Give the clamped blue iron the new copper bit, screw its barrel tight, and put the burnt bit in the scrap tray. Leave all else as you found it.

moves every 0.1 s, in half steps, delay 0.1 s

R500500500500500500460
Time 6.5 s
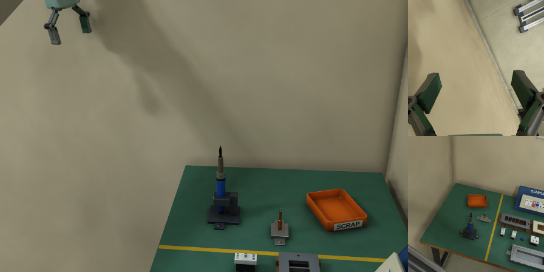C525 R413565546510599502447507415096e401518523

R516504490500508500460
R544512474502520501460
R572520457502534501460
R591526444503544503500
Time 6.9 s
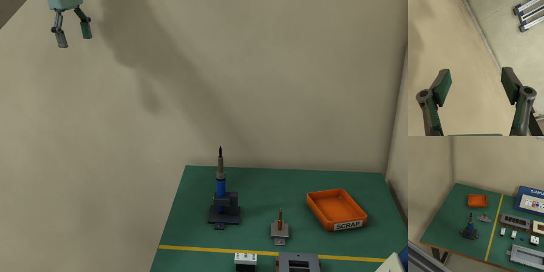C525 R419567543510599502440508420052e406520520

R601530439502550504500
R605530437502552504500
R606532436502552504500
R606532436502552501500
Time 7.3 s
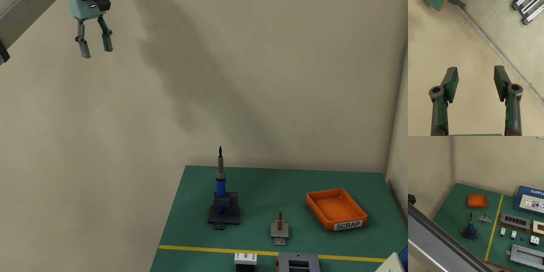C525 R435571534508600500420507440052e422524512

R606532436502552501500
R607532434502552501500
R607530434502552501500
R607530434503552503500
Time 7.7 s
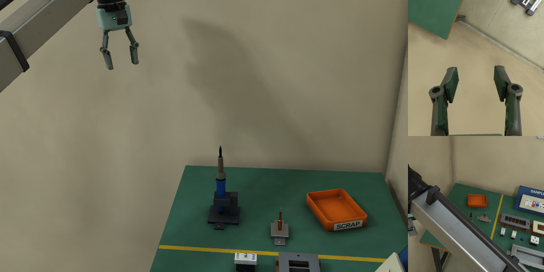C525 R452577523507600499406506466052e437529503

R606530436503552503500
R606532436502552504500
R608532437500552503500
R608532437500552503500
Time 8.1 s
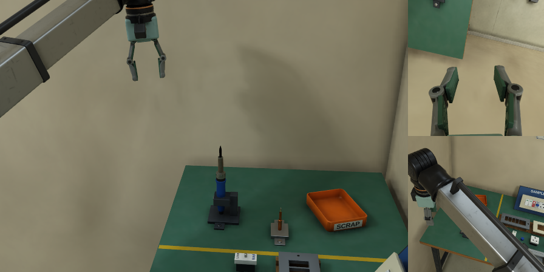C525 R469582513504600499400504494052e454533494

R608530437502552501500
R606530436503552503500
R606530436503552503500
R607532434503552503500
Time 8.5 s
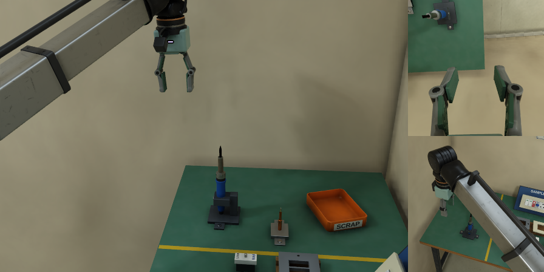C525 R486586503503600499403503523052e470537485

R606534436502552501500
R605540437502552501500
R593548445502548501500
R573560455500546503500
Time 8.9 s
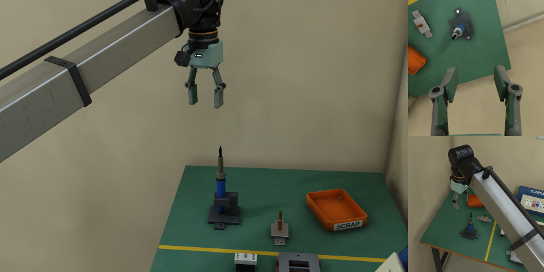C525 R503593493501600500413501550052e486543476

R549552468500562503500
R527534484502592501500
R511514494500622500500
R503506500500638500500
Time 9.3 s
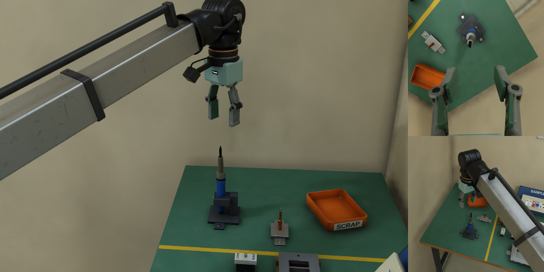C525 R510599489500600500443500582052e492548472

R500502500500644500500
R500500500500646500500
R500500500500648500500
R500500500500648500500
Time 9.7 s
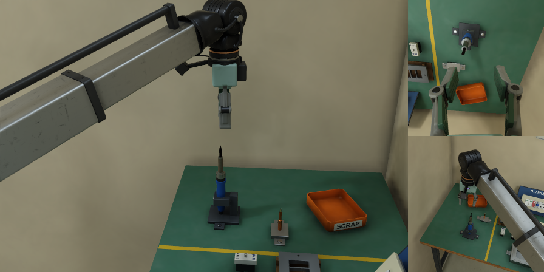C525 R510599489500600500520500598052e492549472

R500500500500648500500
R500500500500648500500
R500500500500648500500
R500500500500648500500
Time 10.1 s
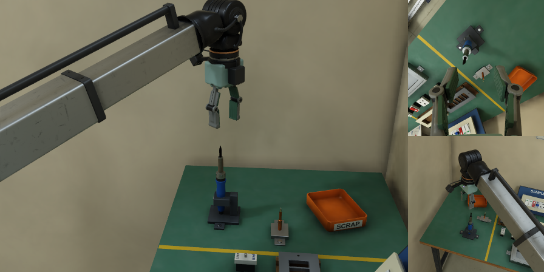C525 R510599489500600500585500553052e492549472

R500500500500648500500
R500500500500648500500
R500500500500620500500
R500500500500576500500
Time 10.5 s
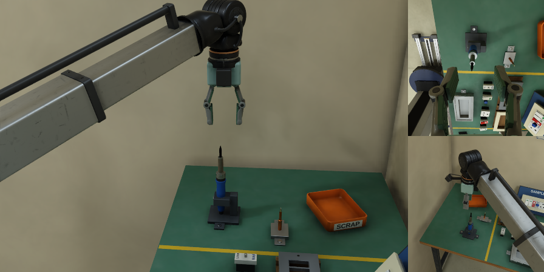C525 R510599489500600500597500477052e492549472

hold
hold
hold
hold
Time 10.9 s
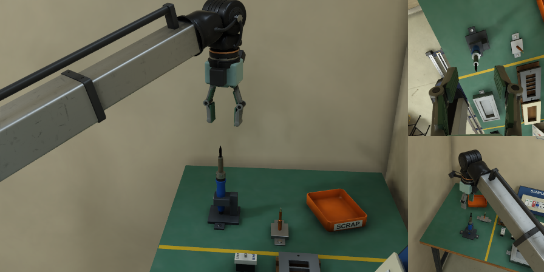C525 R510599489500600500592500462052e492549472

R495526490500508500483
R490556481500516500500
R487590473500526500500
R487610470500530500500
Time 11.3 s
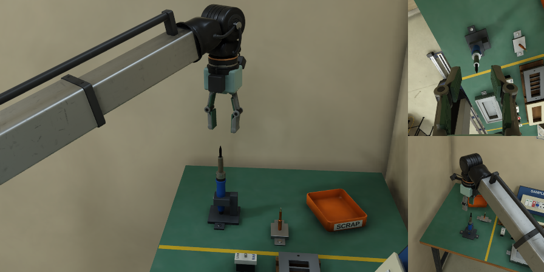C525 R509606487500600500590500455035e491555470

R490618475500528500500
R493614483500524500500
R495596490
R498572496500508500500
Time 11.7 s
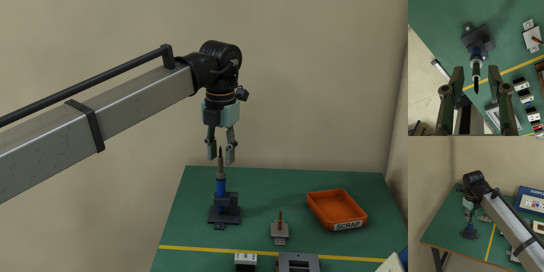C525 R507625483500600500582500443035e489571467

R498544499
hold
R500508500
hold
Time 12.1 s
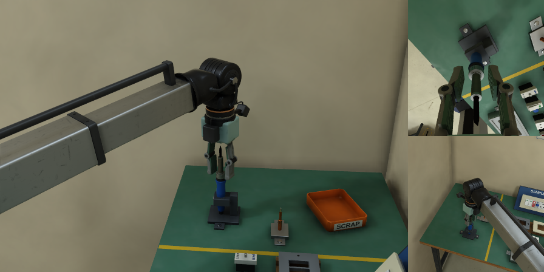C525 R507630483500600500582500442035e489576466

hold
R500500500500500500465
hold
hold
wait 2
